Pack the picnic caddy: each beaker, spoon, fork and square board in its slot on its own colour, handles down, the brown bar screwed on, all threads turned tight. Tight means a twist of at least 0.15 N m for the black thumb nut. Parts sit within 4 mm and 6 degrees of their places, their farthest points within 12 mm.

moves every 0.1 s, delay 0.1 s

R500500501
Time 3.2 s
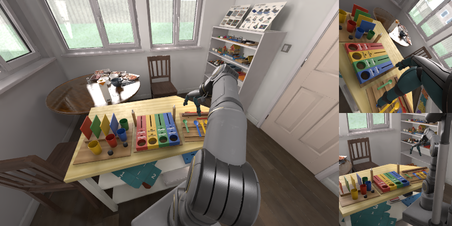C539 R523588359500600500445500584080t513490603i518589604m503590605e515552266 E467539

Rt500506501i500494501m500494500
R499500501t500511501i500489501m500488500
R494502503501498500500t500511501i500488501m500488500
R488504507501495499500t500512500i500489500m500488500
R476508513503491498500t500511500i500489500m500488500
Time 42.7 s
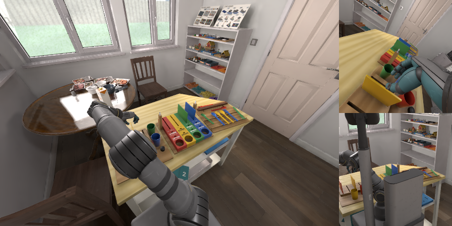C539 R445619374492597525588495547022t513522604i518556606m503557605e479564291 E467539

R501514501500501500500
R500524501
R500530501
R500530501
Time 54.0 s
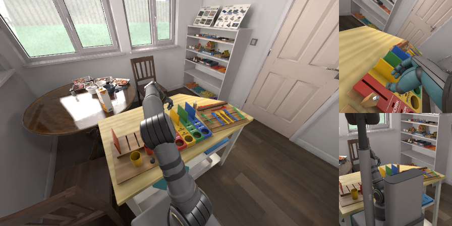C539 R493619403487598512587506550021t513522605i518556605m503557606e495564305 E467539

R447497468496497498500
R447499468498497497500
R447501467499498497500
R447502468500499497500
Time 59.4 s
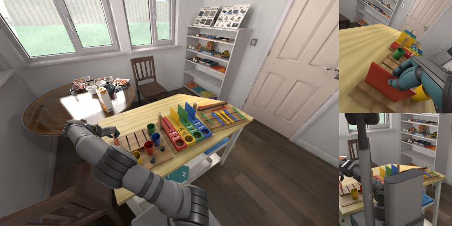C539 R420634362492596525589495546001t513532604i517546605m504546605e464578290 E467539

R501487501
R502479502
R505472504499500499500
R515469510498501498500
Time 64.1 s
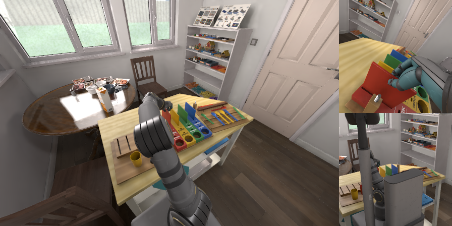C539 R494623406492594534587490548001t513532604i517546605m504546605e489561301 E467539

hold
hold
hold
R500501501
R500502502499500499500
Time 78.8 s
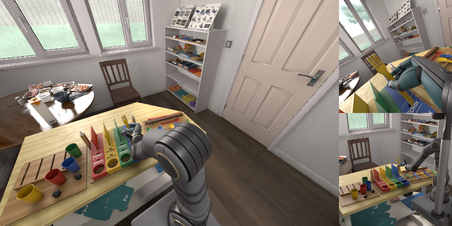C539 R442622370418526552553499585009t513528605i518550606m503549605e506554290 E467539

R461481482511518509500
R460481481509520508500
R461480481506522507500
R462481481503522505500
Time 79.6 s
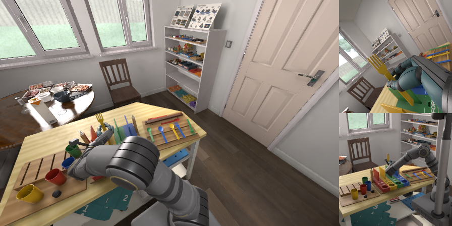C539 R418609359449509586586499551009t513528605i518550606m503549605e482564288 E467539

R491495496499506500500
R497497499
hold
hold
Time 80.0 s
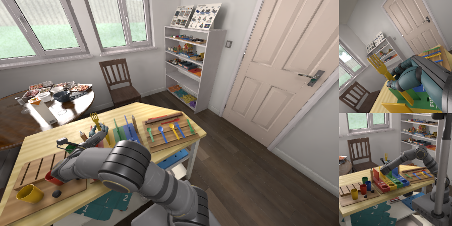C539 R415608358454510588588500547009t513527605i518550606m503549605e479566288 E467539

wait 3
R501500502
hold
hold
R501506502501500500500
R501514501502500500500
R501530501505500499500
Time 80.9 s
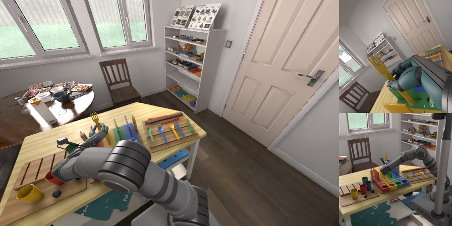C539 R415608358454510588588500547009t513528605i518550606m503549605e479566288 E467539

R500543500506500499500
R500552501507500499500
R500554501506500499500
R501547501
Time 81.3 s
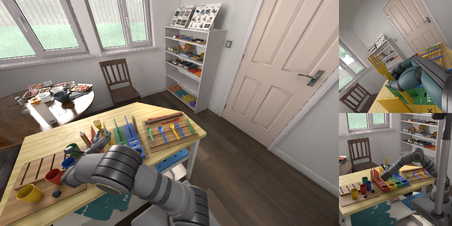C539 R415623358454504589588495546009t513527605i518550606m503549605e470575289 E467539

R501536500
R501523500
R501514501
R501508501
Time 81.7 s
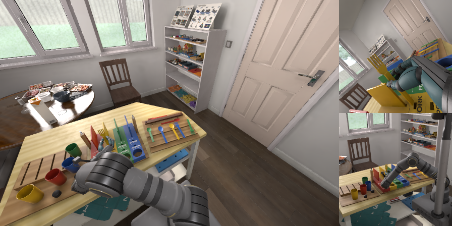C539 R415634358454502589588494546009t513527605i518550606m503549605e465581290 E467539

R501504501
hold
hold
hold
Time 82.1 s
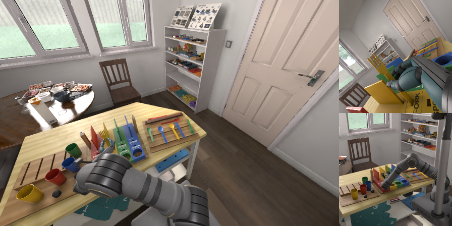C539 R415636358454502589588494546009t513528605i518550606m503549605e465582290 E467539

R501502501
R501504501
R501509501
R500512501
R500515500
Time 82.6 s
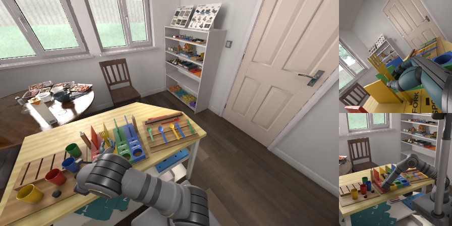C539 R415638358454502589588494546009t513527605i518550606m503549605e464584290 E467539

R501515500
R501513500
R501509501
hold
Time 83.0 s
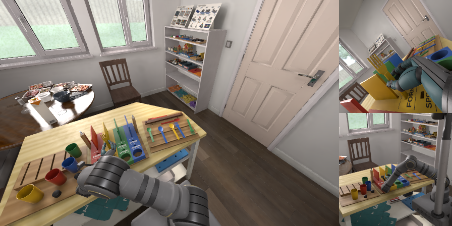C539 R415643358454502589588494546009t513527605i518550606m503549605e462587291 E467539

hold
hold
Rt498494500i500503500m500504500
Rt499495499
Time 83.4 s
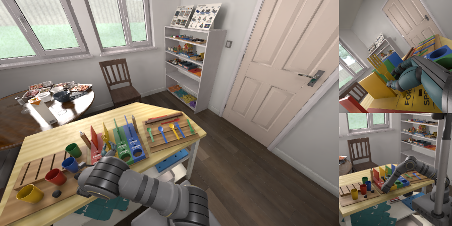C539 R415644358454502589588494546010t512527605i518550606m503549605e462587291 E467539

Ri499503500
Rt499494500i500503500m500504500
Rt499496500i500503500m500504500
Rt499498500i500503500m500505500
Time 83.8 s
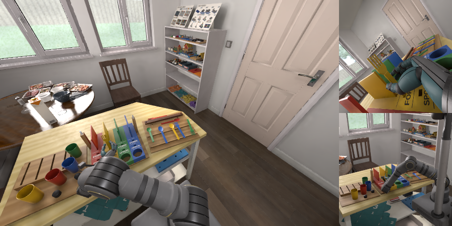C539 R415644358454502589588494546021t511520605i518554606m503555605e462587291 E467539

Ri500503500
Rt500501500i500503500
Ri500503500
hold
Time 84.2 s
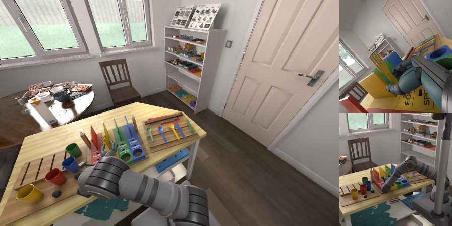C539 R415644358454502589588494546024t511521604i518557606m503558605e462587291 E467539

hold
Ri500500499
Rt502500500
R501500500
R502500498
R503500495
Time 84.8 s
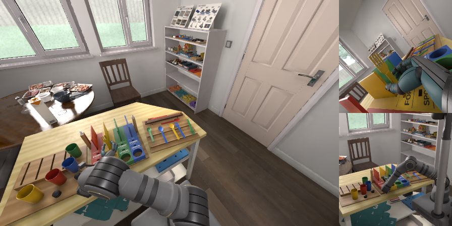C539 R416644358454502589588494546024t512521605i518558605m503558605e462587291 E467539

R505496492
R507488489
R507475489
R505459492
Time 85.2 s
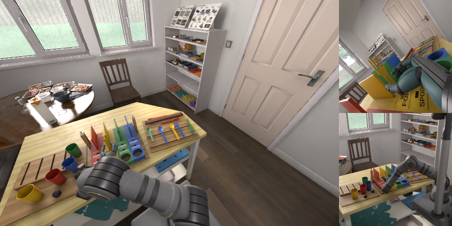C539 R417642355454502589588494546024t513521605i518558605m503558605e463585290 E467539

R503448499500500499500
R501444510501500497500
R499448523502499492500
R497457539503498487500
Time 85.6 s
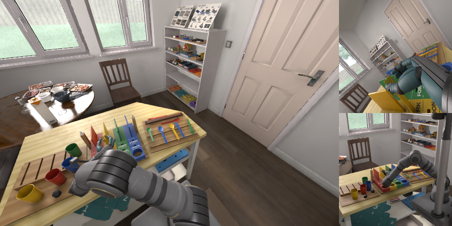C539 R417623356453503588588490547024t513521605i518558605m503558605e471573289 E467539

R496467551504496483500
R498474560504495480500
R499478564504494479500
R502480565503493478500
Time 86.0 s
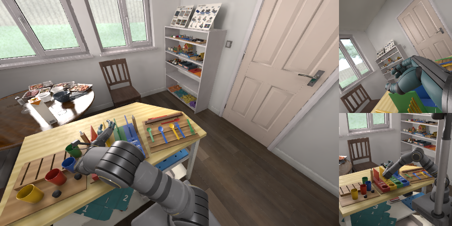C539 R416614372451509587583473549024t513521605i518558605m503558605e474572292 E467539

R504484564502493478500
R507490563501492478500
R509496561500492478500
R511503559500491478500
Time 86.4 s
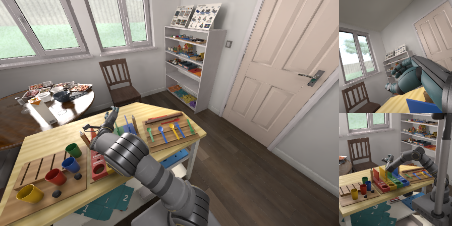C539 R417609396448521583567450555024t513521605i518558605m503558605e476572300 E467539

R513507556499490479500e501508520
R515510554499490479500
R517511550498489479500
R519511547498488480500
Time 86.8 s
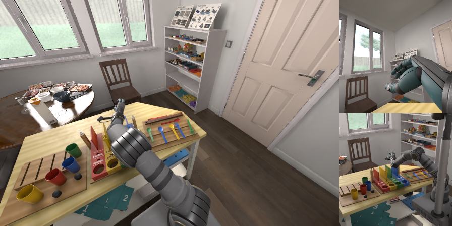C539 R421612411446533577549437561024t513521605i518558605m503558605e476575306 E467539

R521511543497487480500
R523511539497487480500
R525512535497486480500
R527513531497486481500
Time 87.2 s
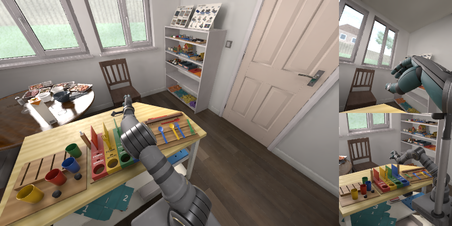C539 R426616419446550568521430568024t513521605i518558605m503558605e478577307 E467539

R529513527497485482500
R530513523497485482500
R532514519497484482500
R533513515497483482500
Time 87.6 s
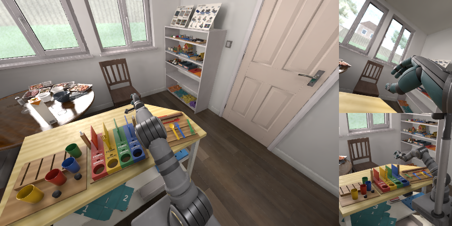C539 R436621426447563556494431572024t513521605i518558605m503558605e487577315 E467539

R535513511497483483500
R536513507498483483500
R537513503498483484500
R539513500499482484500
